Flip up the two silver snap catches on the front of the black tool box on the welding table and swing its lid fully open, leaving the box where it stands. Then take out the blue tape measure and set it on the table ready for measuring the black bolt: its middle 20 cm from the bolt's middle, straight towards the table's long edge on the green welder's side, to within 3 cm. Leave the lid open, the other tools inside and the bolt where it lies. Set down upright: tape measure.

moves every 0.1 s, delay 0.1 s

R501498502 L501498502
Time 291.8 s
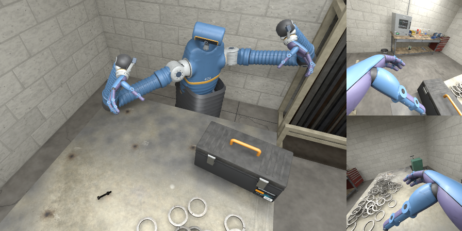C546 R450661417554552434427489432116t515473639i523611642m506611642r489611637e389742508 L650649466466562429408495539116t515527639i523389642m506389642r489389637e727692564

Rt506504502i501505499m500501500
Rt533524505i504521492m500514500r499506499
Rt562568493i509538480m500538493r496521495
Rt556604467i510539474m500549482r491536486
Rt525593460i508523481m500546471r488543474
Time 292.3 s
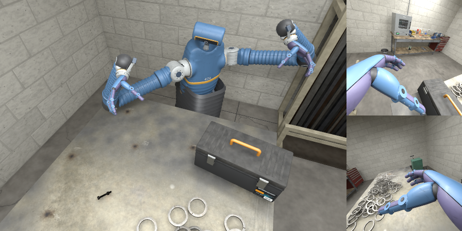C546 R450661417554552434427489432116t555502642i528635633m506631641r488621636e389742508 L650649466466562429408495539116t515527639i523389642m506389642r489389637e727692564

Rt499553472i505514484r491528479
Rt495518490m500510488
Rt495510494r498505494
hold
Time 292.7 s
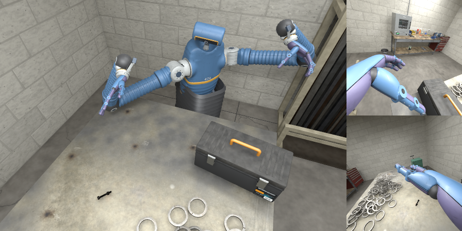C546 R450661417554552434427489432061t582594603i537663608m506676613r476663611e389742508 L650649466466562429408495539116t515527639i523389642m506389642r489389637e727692564

R502497500501500499500 L499500501500501499500t500497501i500504500m500504500r500504500
R506496499502499497500 L497501499499502498500t500494502i500507500m500507500r500507500
R512494496505498494500 L494504496499505497500t500491502i500510500m500510500r500510500
R518493492508497490500 L490507493498508495500t500490501i500510500m500510500r500510500
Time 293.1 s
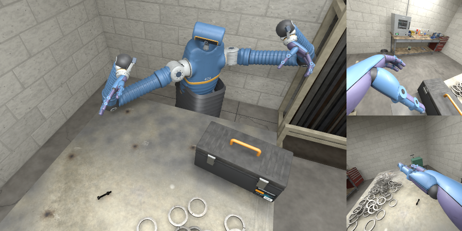C546 R451661416555552435427492432055t578600599i537664607m506677612r475666607e388740508 L649650465466562429409496541115t515523640i523393642m506393642r490393637e727693564

R525490488511496486500 L487509490497510492500t500492503i500510500m500510500r500510500
R531489485513495483500 L483512488497513490500t500492501i500510500m500510500r500510500
R536488483515495481500 L480514486497515488500t500489500i500510500m500511500r500510500
R538488482516495479500 L479515485496515488500t500495498i500510500m500511500r500510500e498511492
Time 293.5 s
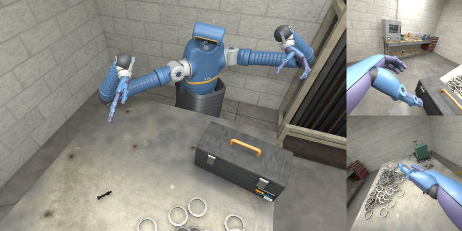C546 R462658411569549446432516428055t578601599i537664607m506677611r475666607e386725509 L643654461463564433416507554090t515512643i523407642m506407642r490406637e727696562

R538489482516494479500 L478515484496515488500t500497499i500511500m500511500r500511500
R539491482516494479500 L478515484496516488500t500495500i500511500m500510500r500511500
R539495482517494479500 L478515484496516488500i500511500m500510500r500511500
R540502481517494478500 L479515484497516488500t500492500i500506500m500505500r500506500
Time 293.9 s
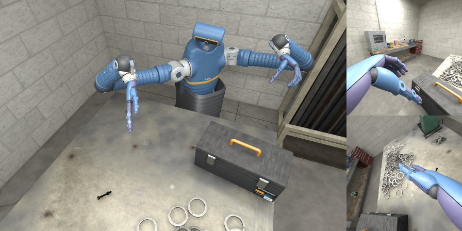C546 R479654404586536463449552431055t578601599i537664607m506677611r475666607e386702512 L633662454460568438433525570071t515507643i523421642m506421642r490421637e726701558

R540509481516494478500 L479515484497516488500t500494501i500505500m500505500r500505500
R540517482516494478500 L478515484496516488500t499492501i500504500m500504500r500504500e494510488
R540523483516494479500 L478515484496516488500t500490501e494507489
R540527482517494479500 L478515485496516488500t500498500i500501500m500501500
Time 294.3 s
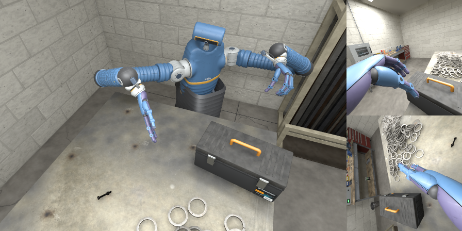C546 R496657396597514478476580445055t578601599i537664607m506677611r475666607e390690510 L624669446459573445457539582052t515496643i523430642m506429642r490429637e724705553

R541528482517494479500 L478515485496515488500t500492501i500505499m500503499
R542529483516494479500 L478515484496515488500t500498500i500501500m500501500
R542528483514495481500 L478514484496516488500t500499500
R542527482513496483500 L478514484497516488500t500492501i500502499m500502500
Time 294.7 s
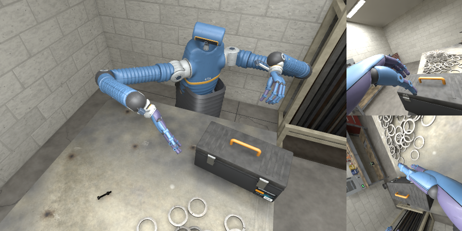C546 R514668388599488487507594466055t578601599i537664607m506677611r475666607e395687502 L614677439461577450485549586040t515488644i523434642m506432642r490430637e720708548

R543525481510497487500 L478515484497516488500t500498500i500498500m500499500
R544525480507498491500 L477515485496516488500m500499500e487502483
R545524480504498495500e530497466 L478515485496516488500
R545522480e531505464 L478513485497515489500
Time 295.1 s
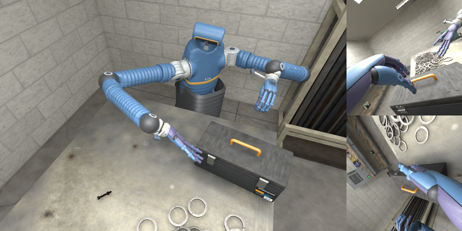C546 R531678379595471489527595481055t578601599i537664607m506677611r475667607e405683491 L604684432465582455515552584039t515485644i523432642m506431642r490430637e716709541

R544522478500500499500e532509464 L478514484498514489500
R544521478e533510465 L478512482500513489500
R544520479e535509466 L480510481504509489500
R543519480e536509468 L481507480508506489500
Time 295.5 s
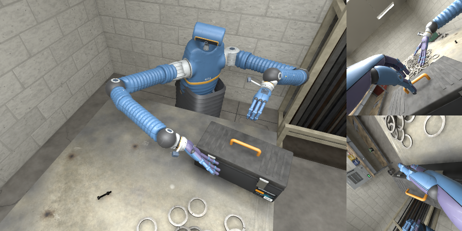C546 R550688369594469490529594483055t578601599i537664607m506677611r475667607e417686477 L595691424470587460541549577040t515486644i523431642m506431642r490430637e709707533

R541518482e536509470 L483505479511502489500
R538516484e534510473 L484502477514499489500
R535514487e532510476 L485502477515498490500
R532515489e529513479 L485503477515497490500
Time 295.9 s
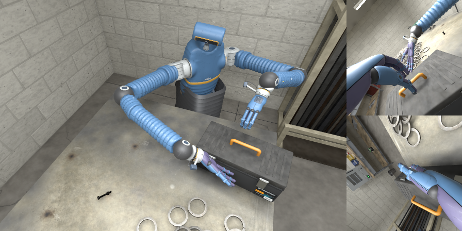C546 R568697360594469490529594483055t578601599i537664607m506677611r475667607e431689465 L588695415484596476551529581040t515486644i523431642m506431642r490430637e695697522

R531513491e528511481 L488506479513497491500
R529511492e527510483 L489507482510498493500
R526508494e524508486 L492508487507498495500
R522509496e522508487 L495509491504499496500
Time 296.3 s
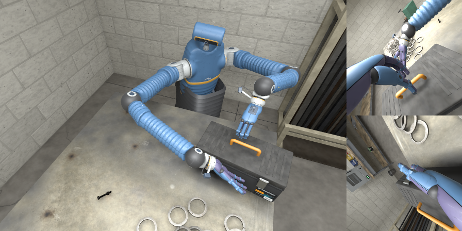C546 R581703355594469490529594483055t578601599i537664607m506677611r475667607e442692458 L583698406496600495551506586040t515486644i523431642m506431642r490430637e677689512

R516503497e517508490 L497506495502499498500
R511502499 L498505498
R505501500 L499503500
L500499501
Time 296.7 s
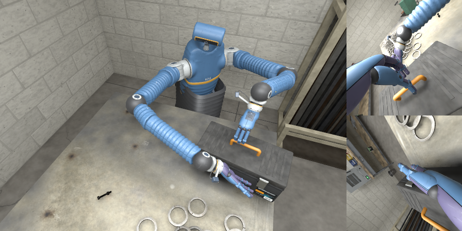C546 R588707353594469490529594483055t578601599i537664607m506677611r475667607e448694455 L581702403500600500550500587040t515486644i523431642m506431642r490430637e672689509

hold
hold
hold
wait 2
R501496503 L501497503
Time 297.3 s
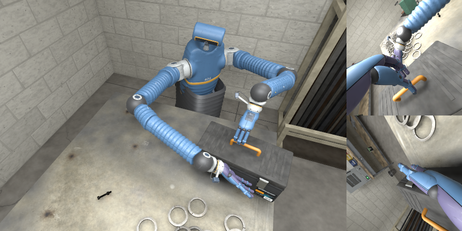C546 R588707353594469489529594483055t578601599i537664607m506677611r475667607e448694454 L581702403500600500550500587040t515486644i523431642m506431642r490430637e672689509

R501495503 L501496503
R501496502
hold
hold
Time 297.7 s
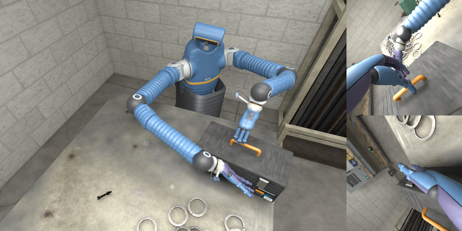C546 R588707353594469489529594483055t578601599i537664607m506677611r475667607e448693455 L581702404500600500550500587040t515486644i523431642m506431642r490430637e672689510

L501499502
L501506503
L501516505
L501523505
L501525503t500499500i500501500m500501500r500501500
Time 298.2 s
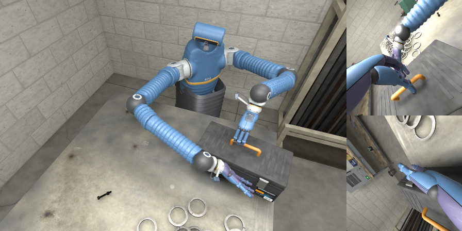C546 R588707353594469489529594483055t578601599i537664607m506677611r475667607e448693454 L581705404500600500550500587040t515486644i523431642m506431642r490430637e674691510

L502520503t500495500i500504500m500504500r500505500
L502516505t500494500i500507500m500508500r500506500
L503511506t500492500i500509500m500510500r500504500
L503510506t500491500i500510500m500510500r500498500
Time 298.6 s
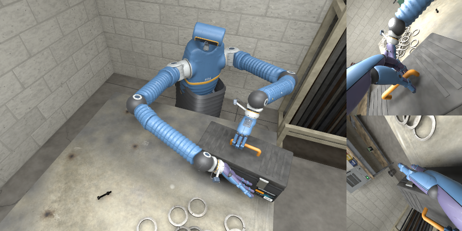C546 R588707353594469489529594483055t578601599i537664607m506677611r475667607e448693455 L581715405500600500550500587031t515481644i523435642m506436642r490434638e677697510

L502506504t500490499i500510500m500505500
Lt500495500i500505500m500505500
L500501501t500495500i500499500
L500504502t500492500i499506498m500502499r500502499
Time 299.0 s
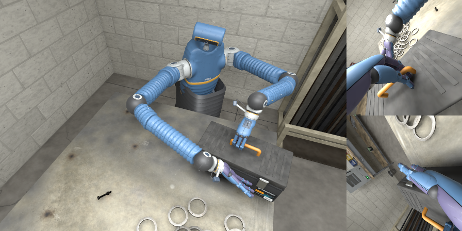C546 R588707353594469489529594483055t578601599i537664607m506677611r475667607e448693455 L582718406500600500550500587013t515472644i523444643m506445642r490432638e678699510

L500508502500501500500t501479498i498511495m500504497r500503499
L501511501t502473497i498514494m500505497r500503499
L501514501t502478498i498512496m500503499r500502500
L500517500t502480498m500502500
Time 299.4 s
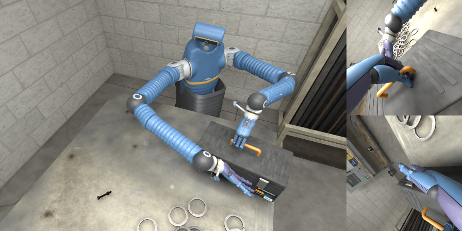C546 R588706353594469489529594483055t578601599i537664607m506677611r475667607e448693454 L582719406500600500550500587006t514469644i523446641m506449640r490434637e678699510

L500518500t502484499i498510498m500500501
Lt502487500i499508499r500501500
L501518500t502489500i499507499m500498501
Lt502491500i500505500
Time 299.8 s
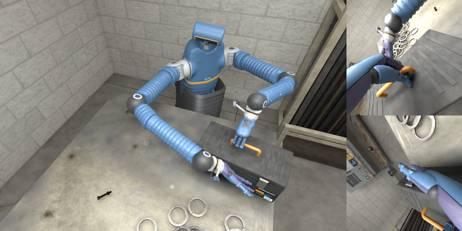C546 R588707353594469489529594483055t578601599i537664607m506677611r475667607e448694454 L582719406500600501550499587004t513469644i522447641m506452640r490436637e678700510

Lt502492500
R503497503 L502520501
R504497504 L501521501
R505497505 L501522501
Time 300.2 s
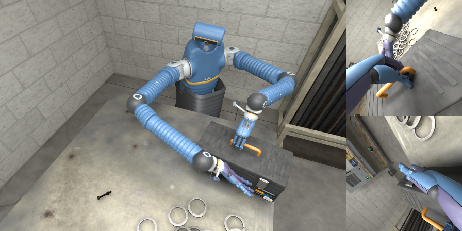C546 R589707353594469489529594483055t578601599i537664607m506677611r475667607e448694454 L582719406500600501550499587005t514469644i523448641m506450641r490437637e677700510

R505498504500500501500
R505498504
R505497504
R505497505
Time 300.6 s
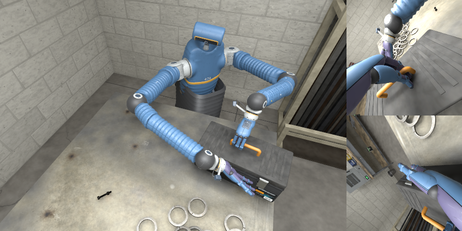C546 R590707355595470489528594483055t578601599i537664607m506677611r475667607e449693454 L582719406500600501550499587005t514469644i523448641m506450641r490437637e677700510

R505497505500501501500
R505498505
R505498505e502504498
R505499504e502508497
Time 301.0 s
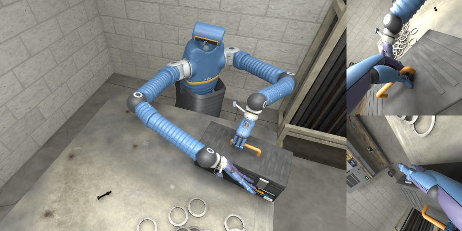C546 R592706357595470489528595482055t578601599i537664607m506677611r476667606e449691455 L582719406500600501550499587006t514470644i523448641m506450641r490437637e677700510

R500499500500500500500e504502497
Rr496499501
Rr496499501
hold
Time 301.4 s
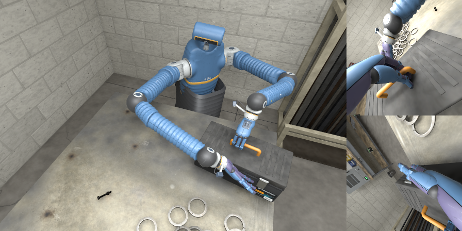C546 R592707357595471489527595482055t578601599i537664607m506677611r476667607e449691455 L582719406500600501550499587006t514470644i523448641m506450641r490437637e677700510

hold
Rr497499501
R503498500
R509499498502500499500e510509493
R515500496r497499501e513515491
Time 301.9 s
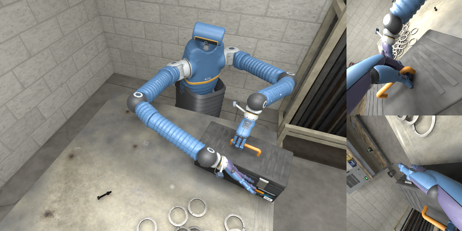C546 R593706356595471489527595482055t578601599i537664607m506677611r475667606e449691455 L582719406500600501550499587006t514470644i523448641m506450641r490437637e677700510

R517501494
R517499494r496497503
R516499494r496496504
R516498495501500498500r498495507 L501523502
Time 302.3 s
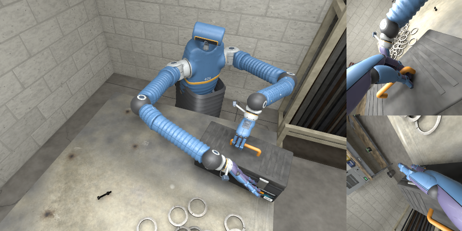C546 R598707353595472489526595483055t578601599i537664607m506677611r473670601e454693452 L582719406500600501550499587006t513470644i523448641m506450641r490437637e677700510

R514498496r500493509
R511499497r502492512 L501523501
R508500497r504490515
R507499497r505489516
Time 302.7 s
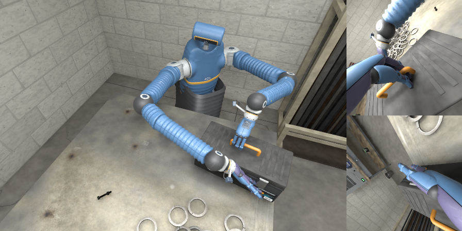C546 R600707351596475489523596485055t578601599i537664607m506677611r468671599e459691451 L582719406500600501550499587006t513470644i523448641m506450641r490437637e677700510

R505498496498502494500r506488516
R505497495497502494500r507488517
R504497494496503495500r512488517
R503496494495504495500r515487518 L502523501
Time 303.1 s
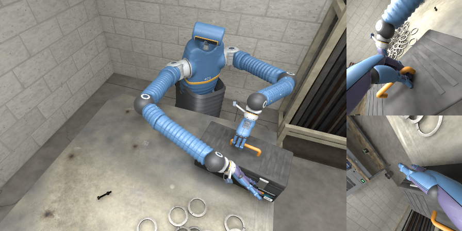C546 R599708350596476488522596486055t578601599i537664607m506677611r464669601e460691450 L582719406500600501550499587006t513470644i523448641m506450641r490437637e677700510

R501494494494504495500r518487518
R499491495494504496500r512486518
R497486497494504496500r509486517
R496482498494504497500
